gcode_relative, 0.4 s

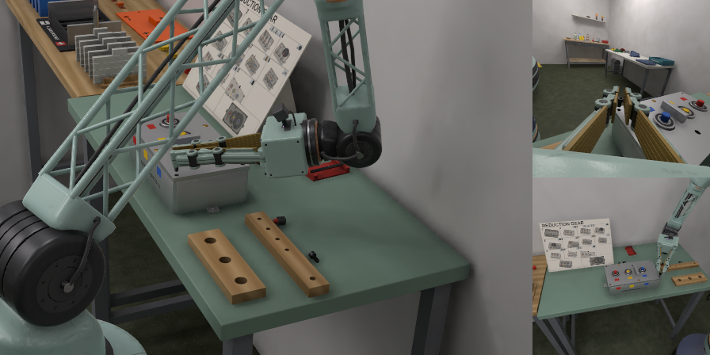R 403 -349 131, 49 84 -21, 86 -51 0, 12. Base. Camera -1006 161 869, 80 -39 -46, -41 -91 5

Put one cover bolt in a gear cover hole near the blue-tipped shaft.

G91 G1 X0.1 Y-0.5 Z-3.4 A0.0 B0.0 C0.0 S0.0
